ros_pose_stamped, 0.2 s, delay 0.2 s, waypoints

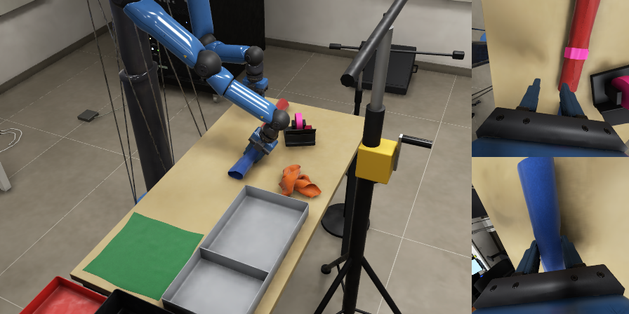R 493 -143 30, -52 0 -85, 85 0 -52, 43. L 400 90 106, -1 0 -100, 100 0 -1, 40. Base. Camera 1190 -1476 1165, -40 69 -60, 89 46 -6
right_pose: {position: {x: 0.4926, y: -0.1433, z: 0.0303}, orientation: {x: -0.680, y: -0.681, z: 0.191, w: 0.192}}
right_gripper: {position: 0.0426}
left_pose: {position: {x: 0.4000, y: 0.0898, z: 0.1063}, orientation: {x: -0.706, y: -0.708, z: 0.003, w: 0.001}}
left_gripper: {position: 0.0401}
base: {forward: 0.0000, left: 0.0000, turn_left: 0.000}

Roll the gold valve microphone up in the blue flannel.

right_pose: {position: {x: 0.4905, y: -0.1444, z: 0.0289}, orientation: {x: -0.681, y: -0.682, z: 0.188, w: 0.188}}
right_gripper: {position: 0.0360}
left_pose: {position: {x: 0.3998, y: 0.0891, z: 0.1067}, orientation: {x: -0.706, y: -0.708, z: 0.003, w: 0.001}}
